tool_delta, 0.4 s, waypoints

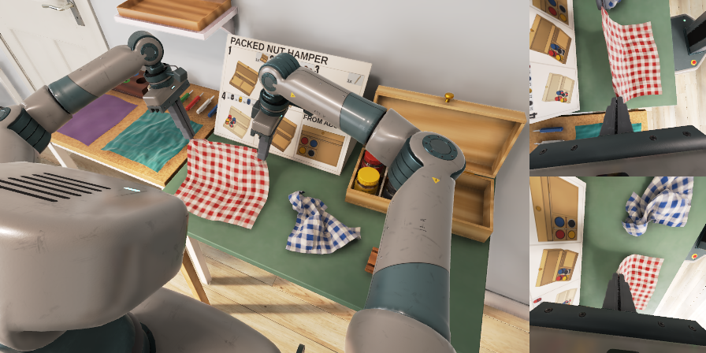R -40 651 660, -19 98 8, -40 0 -92, 2. L -254 648 751, 20 98 -9, -40 0 -92, 2. Base. Camera 1569, -4 75 66, 100 5 0

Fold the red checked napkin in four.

R504515507507500498498 L498516507506499500498 B500500500
